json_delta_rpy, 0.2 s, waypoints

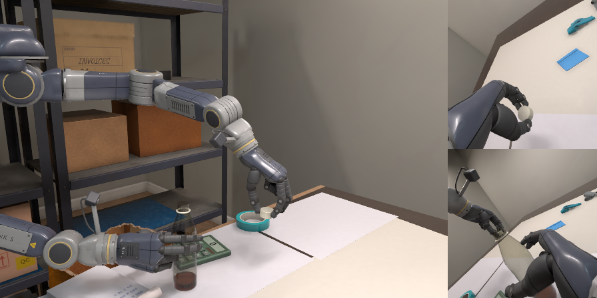R 476 389 115, -1 97 -24, 98 6 20, 85, tips 16 -3 124, 23 98 126, 6 97 125, -10 40 63, -22 40 56. L 580 548 171, -1 0 -100, -89 -45 1, 23, tips 15 -28 124, 24 -66 125, 6 -66 125, -10 -43 56, -22 -42 51. Camera 1083 -56 499, -71 67 -24, 68 73 0

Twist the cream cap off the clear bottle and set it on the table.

{"right": {"position": {"x": -0.4, "y": -0.1, "z": 0.2}, "grip": 0.87, "thumb": {"thumb_x": -0.2, "thumb_y": 0.3, "thumb_z": 0.1}, "index": {"index_x": 0.1, "index_y": -1.3, "index_z": -0.4}, "middle": {"middle_x": 0.0, "middle_y": -0.3, "middle_z": 0.2}, "ring": {"ring_x": 0.0, "ring_y": 0.0, "ring_z": 1.6}, "little": {"little_x": 0.4, "little_y": 0.1, "little_z": 1.8}}, "left": {"position": {"x": 5.5, "y": 8.5, "z": -38.4}, "rotation": {"roll": 0.0, "pitch": -0.7, "yaw": -14.7}, "grip": 0.08, "thumb": {"thumb_x": 0.6, "thumb_y": -17.7, "thumb_z": -5.0}, "index": {"index_x": -1.4, "index_y": 8.5, "index_z": -2.3}, "middle": {"middle_x": 0.1, "middle_y": 7.4, "middle_z": -3.0}, "ring": {"ring_x": -0.2, "ring_y": 0.3, "ring_z": -0.1}, "little": {"little_x": 0.7, "little_y": 0.8, "little_z": 0.7}}}
